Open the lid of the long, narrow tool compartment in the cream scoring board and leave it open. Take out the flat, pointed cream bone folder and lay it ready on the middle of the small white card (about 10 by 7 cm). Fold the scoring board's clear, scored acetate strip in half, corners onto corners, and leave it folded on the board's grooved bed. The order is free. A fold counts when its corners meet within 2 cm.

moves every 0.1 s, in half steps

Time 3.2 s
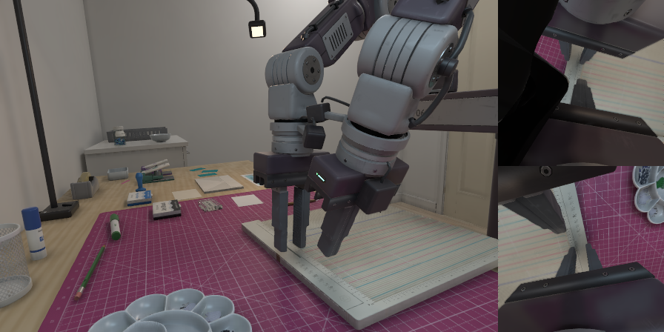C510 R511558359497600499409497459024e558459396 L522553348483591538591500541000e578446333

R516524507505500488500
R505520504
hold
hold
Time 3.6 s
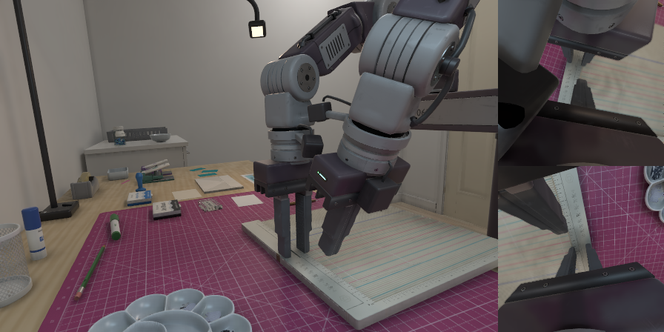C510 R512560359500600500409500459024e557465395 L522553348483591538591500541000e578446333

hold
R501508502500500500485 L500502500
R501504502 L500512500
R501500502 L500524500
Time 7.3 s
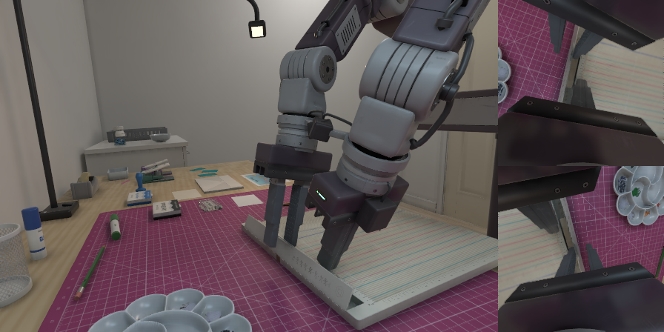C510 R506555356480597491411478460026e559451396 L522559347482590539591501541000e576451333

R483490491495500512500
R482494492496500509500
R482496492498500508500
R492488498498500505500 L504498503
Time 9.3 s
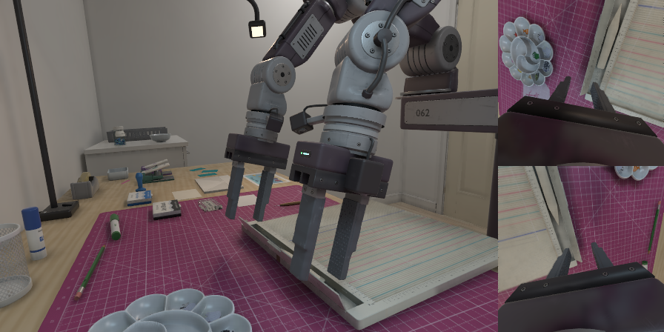C510 R491552381475596488412473461048e552446410 L514552329475596489587528540048e577442343

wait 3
R503498501 L504498500
hold
hold
R503498501
hold
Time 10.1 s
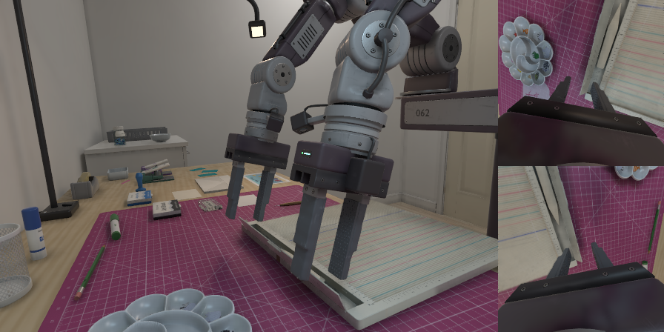C510 R491552381475596488412473461048e552446410 L515552329475596489588528540048e577442343

R507502487 L498504508
R515512464 L488516520
R518520454 L488522523
R515522462 L491524517
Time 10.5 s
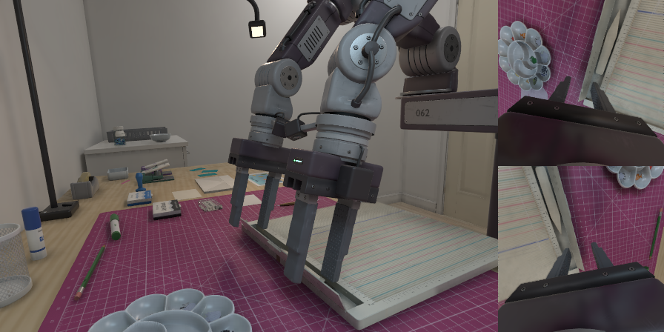C510 R494555375475596489412473461048e553448406 L512555333475596489588528540048e576446345

R511522475 L496520509
R508522489 L500518504
R503516494 L501514506
R505508493 L498506508
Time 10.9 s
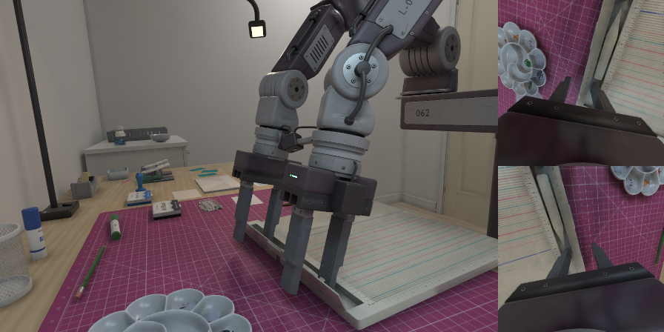C510 R495560371475596489412473461048e553452404 L512560334475596489588528540048e574449346

R506500490 L497500511
R508498489 L498498513
R505498493 L499498510
hold
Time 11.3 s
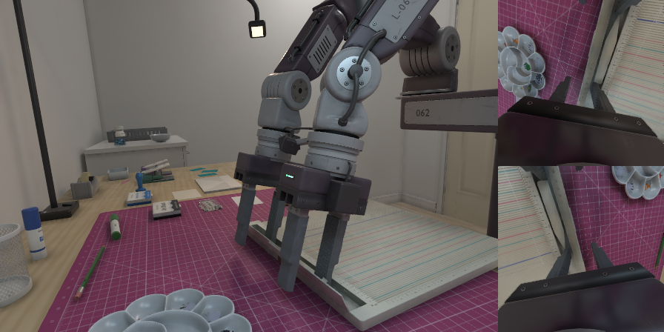C510 R496560369475596489412473460048e554453403 L511560336475596488588528539048e574450347

R503498496
hold
hold
R503488496 L499488503
R505480497 L500480504
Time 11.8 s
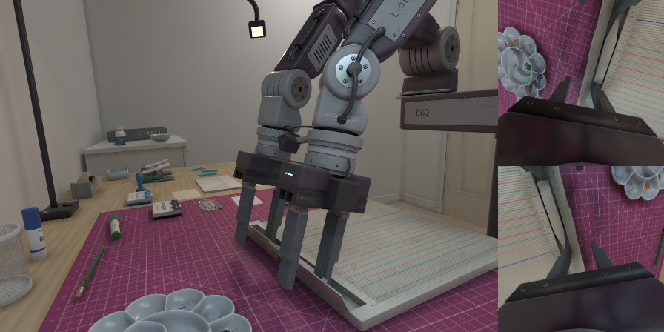C510 R496559369475596489413473460048e554452403 L511559336475596488588528539048e574449347

R509478500 L506478506
R515482503 L512480509
R521486504 L517488511
R524494505 L520496512
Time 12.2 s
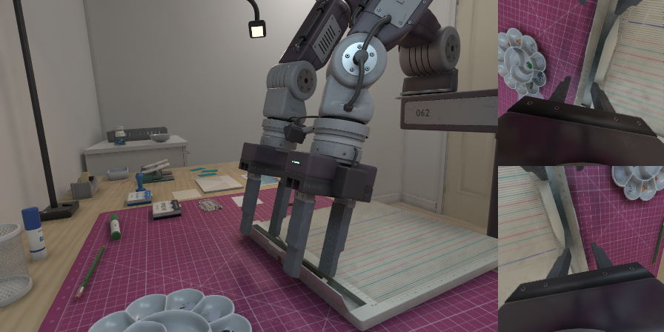C510 R499556370475596489413472460048e555448403 L514556337475596488588528539048e576445348

R518502504 L516504512
R512508500 L509506509
R506506499 L503504505
hold
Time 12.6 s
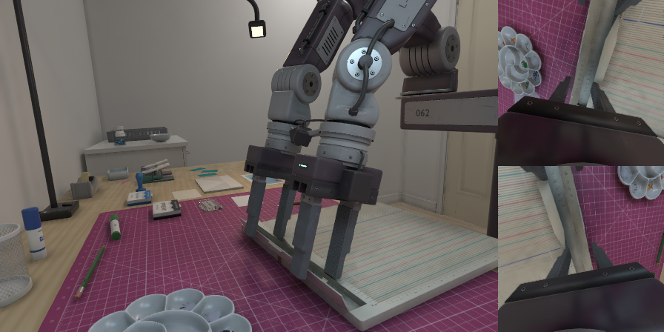C510 R500557371475596489413473460048e556447403 L515557338475596488588528539048e576445348

L500498504
hold
R503496498 L501496502
R499492507 L503492494
R498484513 L508484486
R515476494502500492500 L519464489503500498500
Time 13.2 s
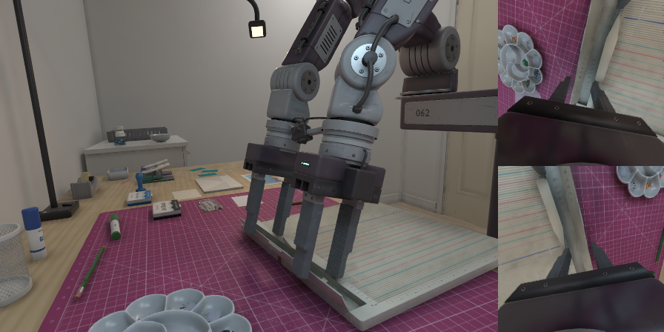C510 R500556372475596489412472460048e556445404 L516556336475596489588528539048e577443347

R536476466508500482488 L534450495509502495500
R555488442511500475500 L561468498517504490500
R563504433512500473500 L588500497526506485500
R556508439511500475500 L599516497529508482500
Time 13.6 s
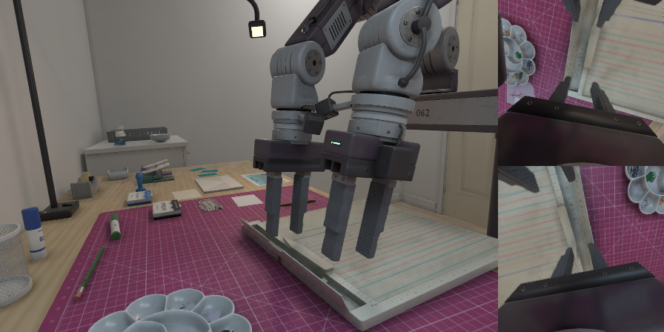C510 R508553364489599495410487459036e558451397 L526550336479598498590520540048e582434342

R540506457508500482500 L596516499529508482500
R523504480503500489500 L579512502524506486500
L557508503517504490500
L531502503
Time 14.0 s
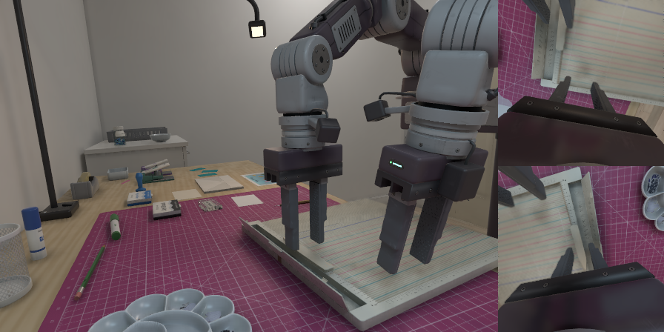C510 R516555356500600500409500459036e559459394 L545553335491598518593502537048e584433333

L513500502503500496500
hold
hold
hold
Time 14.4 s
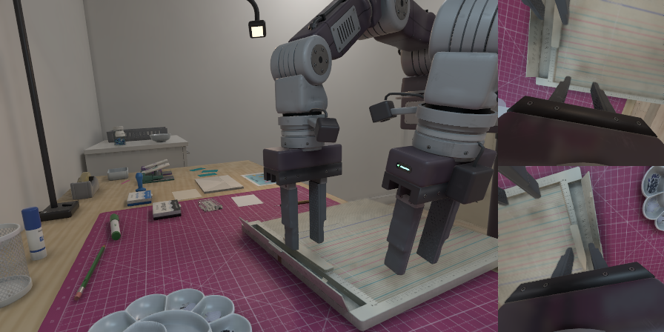C510 R516555356500600500409500459036e559459394 L546553335492598520593500537048e585433333

hold
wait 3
R502508503
R503518505
R505520504
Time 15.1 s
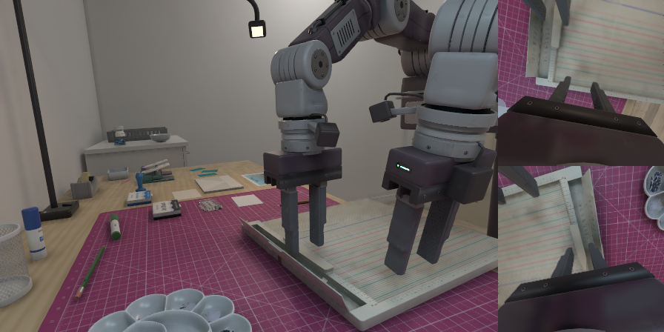C510 R516557356500600500409500459036e559460394 L546553336492598520593500537048e584433333

R504518503500498500500
R504512503
hold
hold
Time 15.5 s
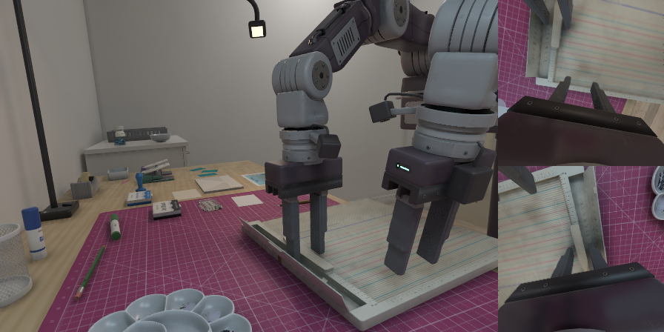C510 R516560357500600500409500458036e559461393 L546553336492598520593500537048e584433333

R501498502500500500476
R501498502 L501498502
hold
hold
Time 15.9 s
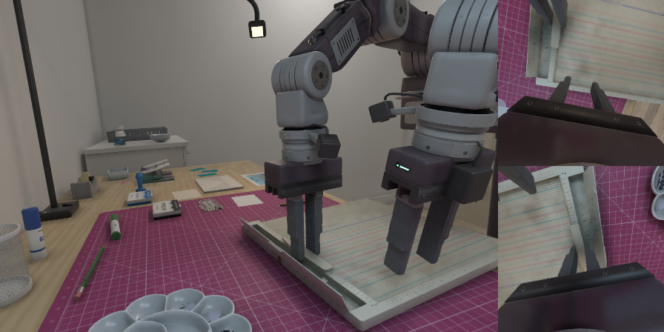C510 R516560357500600500409500458019e559462393 L546553336492598520593500537048e585433333

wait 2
R503496501
R503486501498500501490
R501476502
R501472502
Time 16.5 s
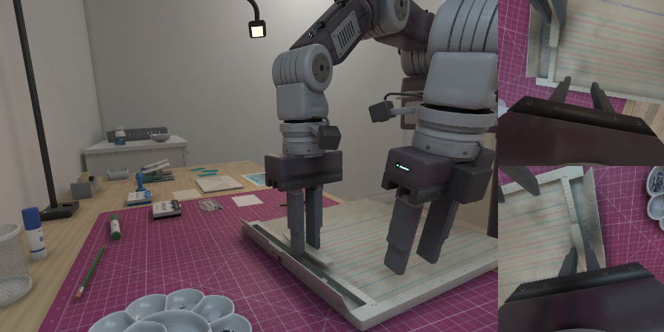C510 R516556356500600499409500458019e559459394 L546553336492598520593500537048e585433333

R501476502
R503486501502500499500
hold
hold
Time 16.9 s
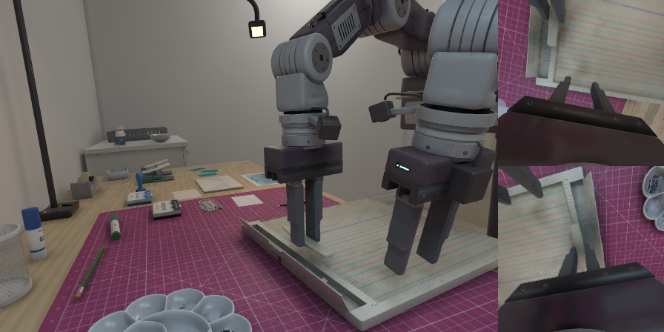C510 R516554356500600500409500458019e559458394 L546553336492598520593500537048e584433333

hold
R494492538
R483486573
R477484595500502500500
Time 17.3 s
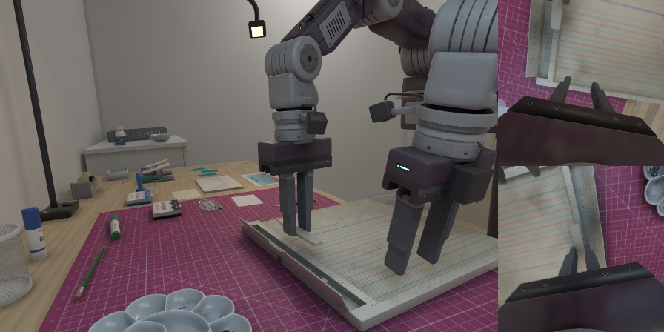C510 R513553366500600500409500458019e558452398 L546553336492598520593500537048e584433333

R475490603500504500500
R476496605500504500500
R476498605503506501500
R476498605503506501500
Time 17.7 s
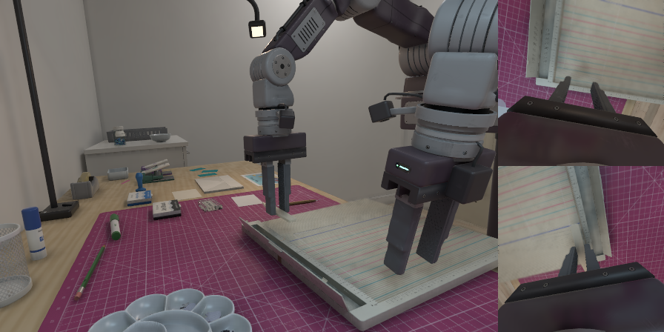C510 R507552389500600500408500462019e553445409 L546553336492598520593500537048e584433333

R476500605503506501500
R473500604501506502500
R473500604500506500500
R475500603502506499500
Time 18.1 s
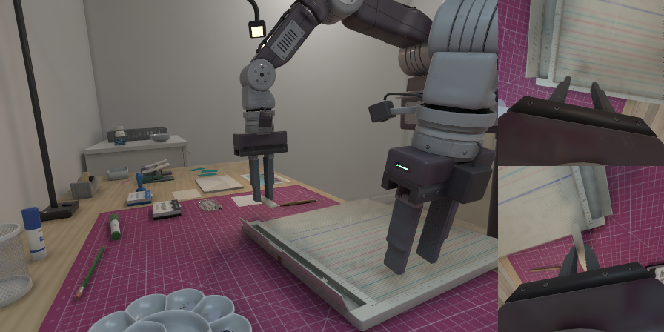C510 R501552411500600499406500466019e549443422 L546553336492598520593500537048e584433333

R475502603503506501500
R475502603501506502500
R475500603501506502500
R476502600503506501500
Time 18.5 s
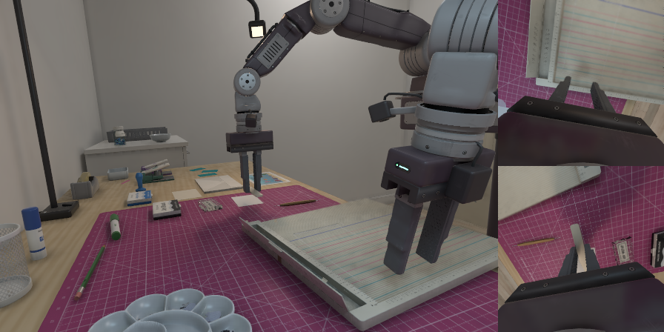C510 R495553434500600499405500470019e546445435 L546553336492598520593500537048e584433333

R478510592503506501500
R486530561
R493546529500502500500
R498542508
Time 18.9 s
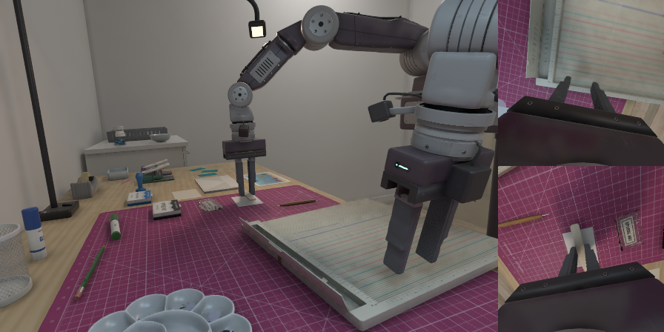C510 R492560445501600499404501473019e543453443 L546553336492598519593500537048e585433333

R500526500501500502518
R503512498
hold
hold
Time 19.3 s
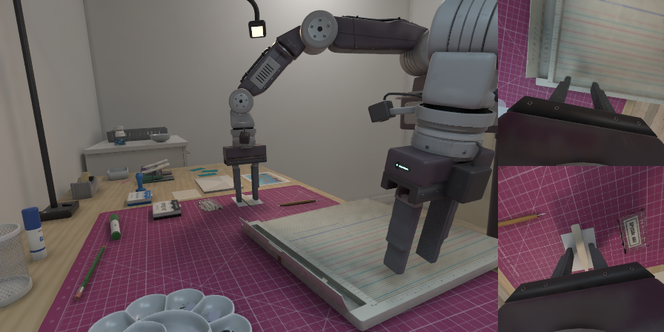C510 R492563445500600500404500472037e543455443 L546553336492598520593500537048e585433333

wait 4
R501496497
hold
hold
hold
R504466495 L503500498
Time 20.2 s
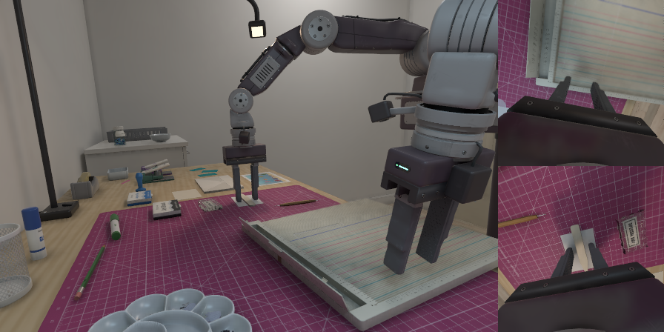C510 R492563445500600500404500472037e543455443 L546553336492598520593500537048e584433333

R510438485497500499500 L506500499500498500500
R528446455483498494500
R546474422466496489464 L503498498
R552492405460496486500
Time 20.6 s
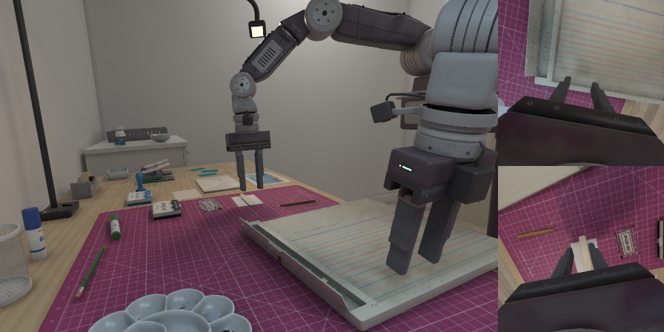C510 R497553435504599488404500471037e545446442 L547553336492598519592500538048e585433333

R555498401458496487500
R557498400457496485500
R555498401457494485500
R557498400458494487500
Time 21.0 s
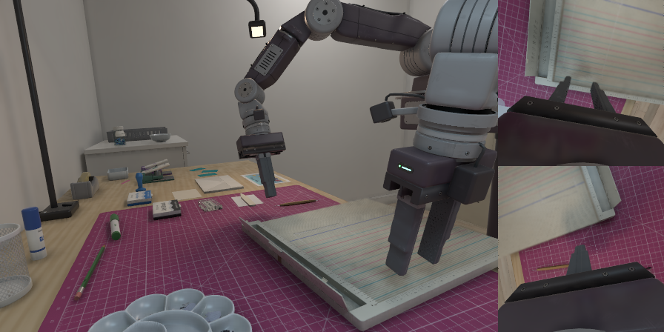C510 R509553414515590460405502468000e545447441 L546553336492598519593500538048e585433333

R557498400456496488500
R556496403456496486500
R557496404457496485500
R553496406458496487500
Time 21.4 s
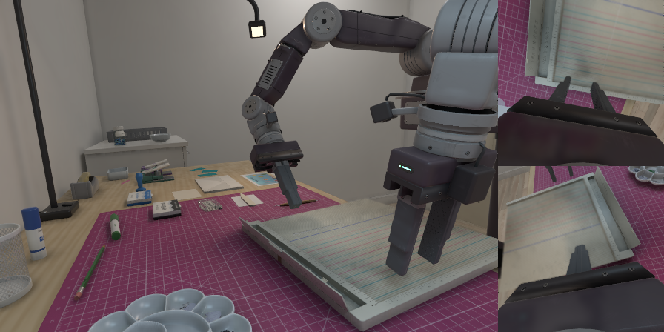C510 R519553396524575438407501465000e543453438 L546553335492598519593500538048e585433333

R547498416464496488500
R532510446476498493500
R516522475487500498500
R508530493495500498500
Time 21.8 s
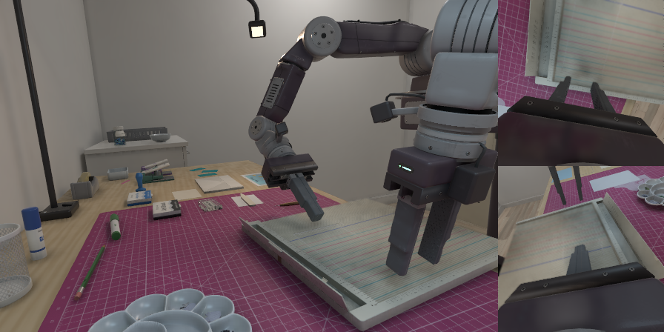C510 R528555381531558424407500462000e541462435 L546554335492598519593500538048e585433333

R503528498
R503518501
hold
hold
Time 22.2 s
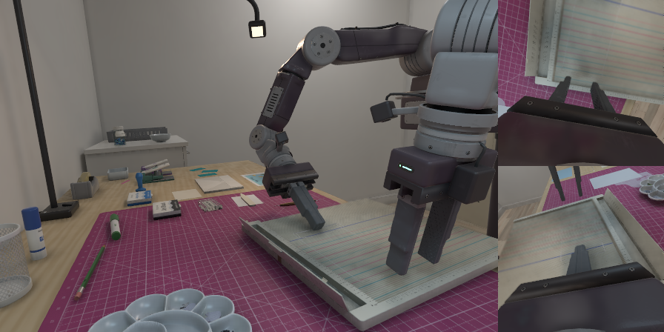C510 R528559381531557424407500462000e541466436 L546553336492598519593500538048e585433333

hold
R500502504 L499514503
R499502507 L498528505
L497532506
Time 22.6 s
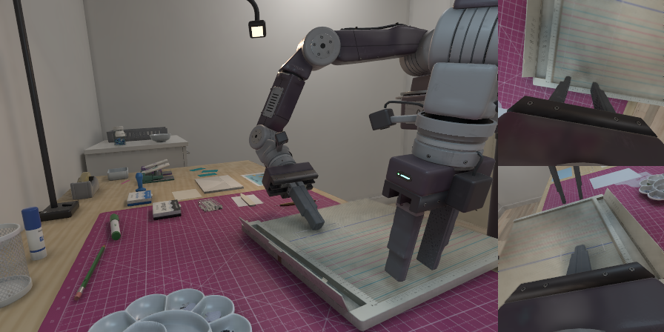C510 R528559382531557424407500462000e541467436 L546556336492598520593500538048e583436333

L497526506
L497512511
L495500516
L494494517496500500500
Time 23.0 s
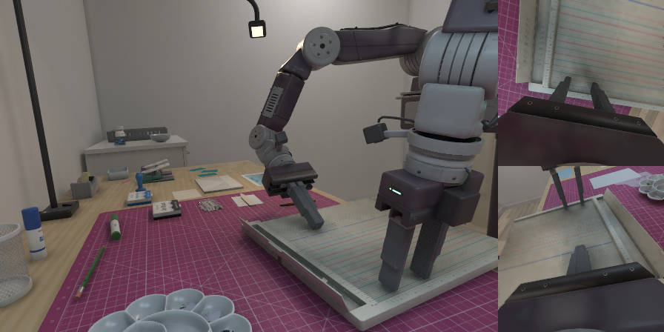C510 R528559382531557424407500462000e541467436 L545560338492598519593500538048e581438334

L494494517492500498500
L497498515488500495500
L499504510484500493500
L498508505479500491500
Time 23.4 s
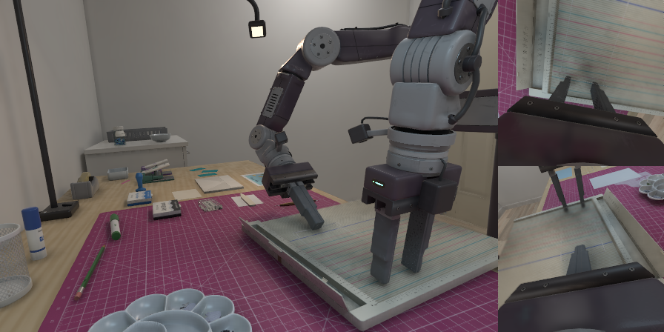C510 R528559382531557424407500462000e541467436 L544560341496599511593500538048e580438340

L497510504477500492500
L498506505484500495500
L499502507
L499502507
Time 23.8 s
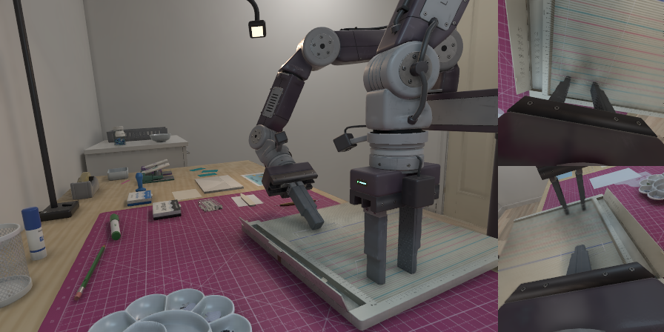C510 R527559382531557424407500462000e541466436 L543561342500600499593500538048e578440346

L498500508503500501500
L498494508506500503500
L499484507512500505500
L499478507522500506500
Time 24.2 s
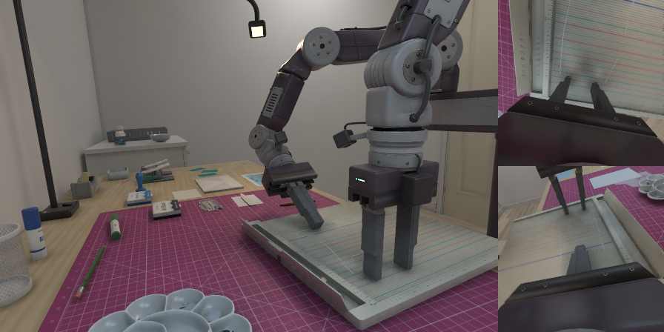C510 R527559382531557424407500462000e541466436 L543560344498600504593500538048e579439345

L500476509529500511500
L497474511532500512500
L495474512532500512500
L495476512533500514500
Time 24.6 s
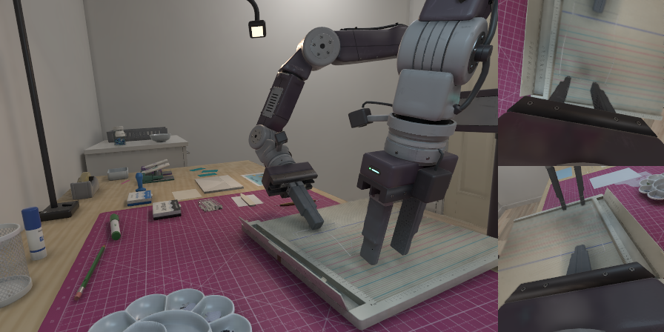C510 R527559382531557424407500462000e541466436 L542555346490596525593500538048e582435337

L497476511531500515500
L498474508529500511500
L498474505524500510500
L499482503515500506500
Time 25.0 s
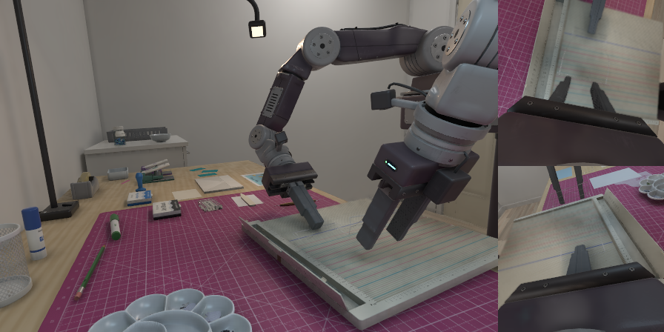C510 R527559382531557424407500462000e541466436 L541550348482588544593500538048e584435329

hold
hold
hold
L496502514487500493500
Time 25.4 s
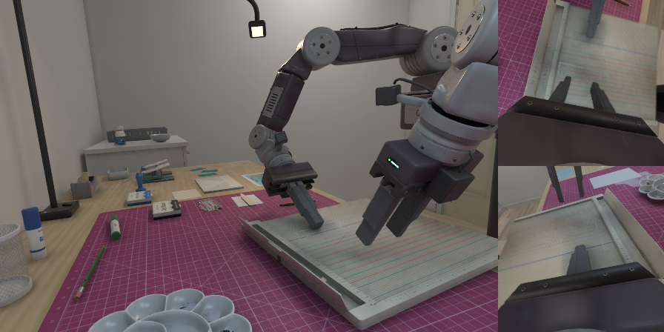C510 R527559382531557424407500462000e541466436 L541549348482587545592500538048e585435328

L490502528474500490500
L489498534468500488500
L490494531468500488500
L489494529468500488500
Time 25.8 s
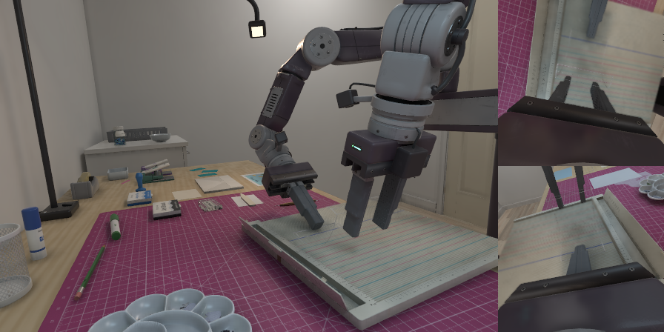C510 R527559382531557424407500462000e541466436 L538549355491597524593500538048e583432342

L490492526468500488500
L490486526472500490500
L490480528476500490500
L489480529480498493500
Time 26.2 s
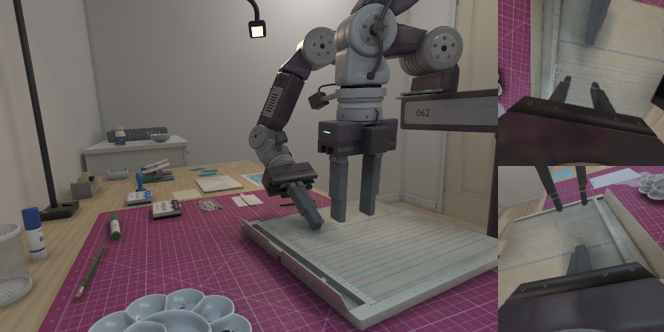C510 R527559382531557424407500462000e541466436 L536545361498600505593500537048e582432354

L489482529486498496500
L490490531494500497500
L491500530
L492512523
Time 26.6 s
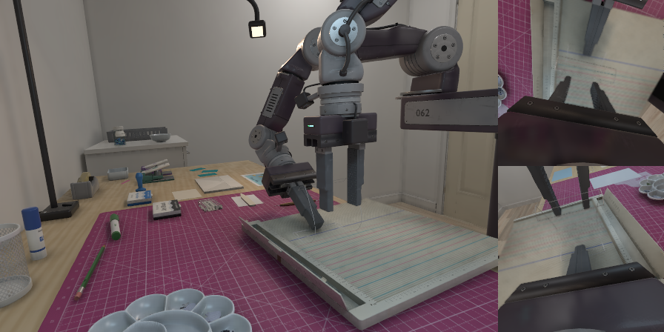C510 R527559382531557424407500462000e541466436 L533544368500600500593500538048e581435360

L496520514501500502500
L501526502
L503530494
L507528487
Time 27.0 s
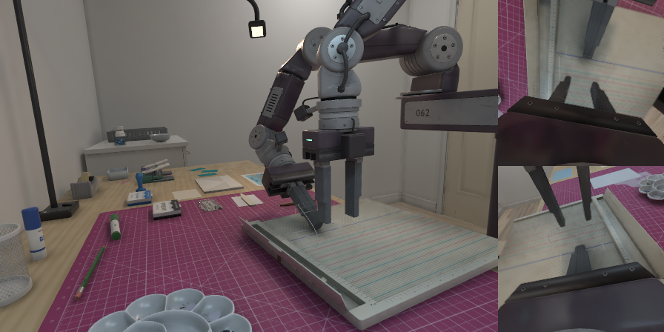C510 R527559382531557424407500462000e541466436 L533551368500600500593500538048e579438361

L507524484
L506514490
hold
hold
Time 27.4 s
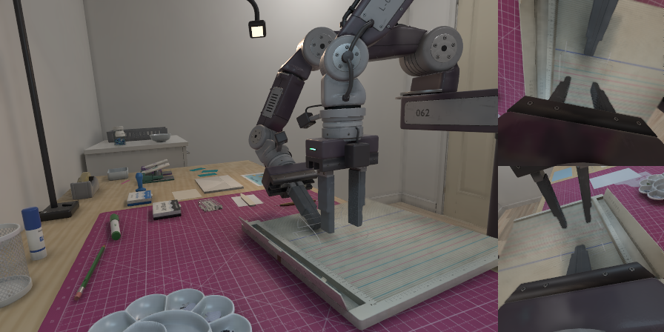C510 R527559382531557424407500462000e541466436 L533553367500600500593500538048e578440360

L507484487
L511470475
L514472467
L516482466
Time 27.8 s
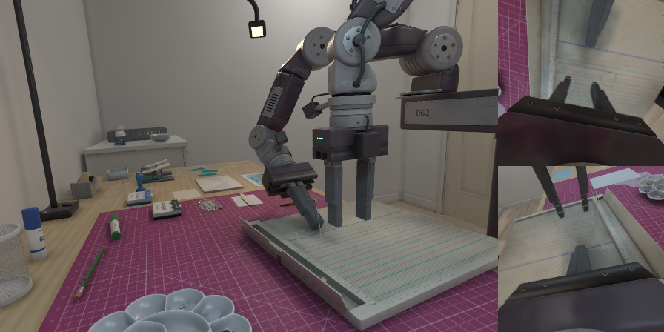C510 R527559382531557424407500462000e541467436 L535549362500600500593500538048e581435357

L507492484
L499500503
L498500508
L500500504
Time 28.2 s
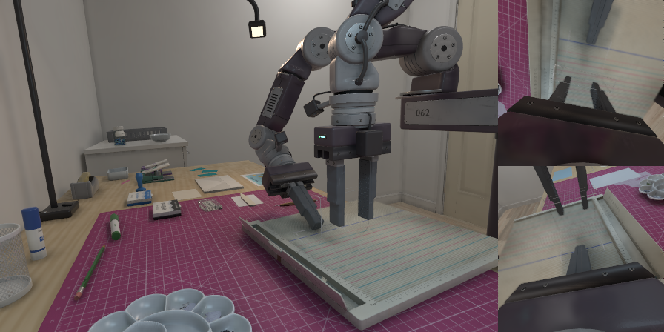C510 R527559382531557424407500462000e541466436 L536548361500600500593500538048e581435357

hold
hold
L503502494503500501500
L506506490506500503500
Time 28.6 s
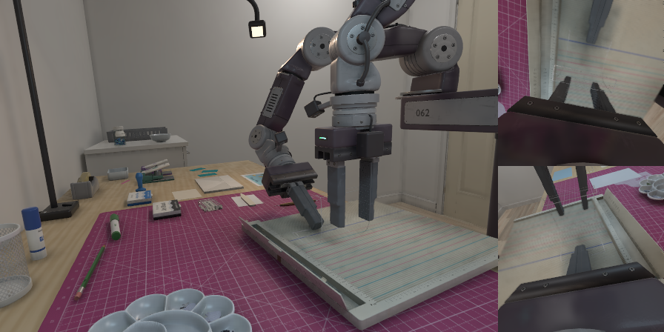C510 R527559382531557424407500462000e541466436 L536549360499600501593500538048e581435356

L502506499
L497502511503500501500
hold
hold
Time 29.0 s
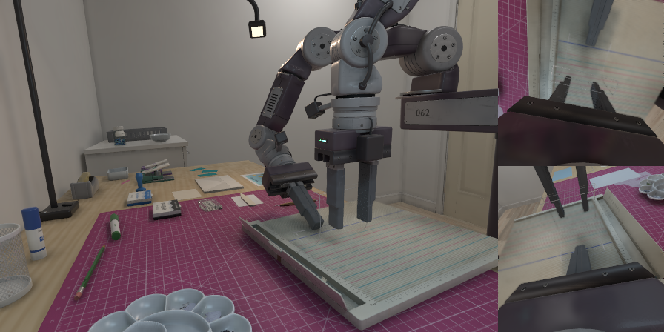C510 R527559382531557424407500462000e541466436 L535549362499600503593500538048e581435356

hold
L499492507497500499500
L495484516495500498500
L492478523
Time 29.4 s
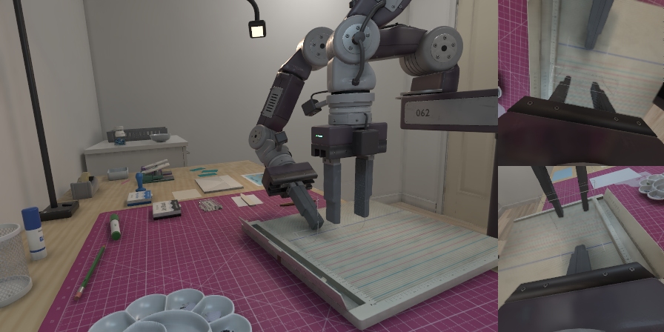C510 R527559382531557424407500462000e541466436 L535547364499600501593500538048e581435358

L490480526497500499500
L491494525
L493510520
L498522508
